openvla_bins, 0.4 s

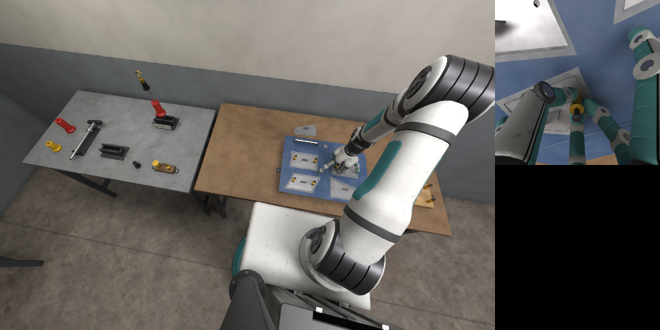R 438 6 963, 0 44 90, -3 -90 44, 10, tips 0 -14 146, 89 -29 145, 7 10 146, -8 10 146, -97 -31 142. Base. Camera 922, 0 -44 -90

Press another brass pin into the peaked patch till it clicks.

129 119 108 128 128 128 42 128 120 129 138 125 122 132 134 128 124 133 128 120 125 122 128 128 128
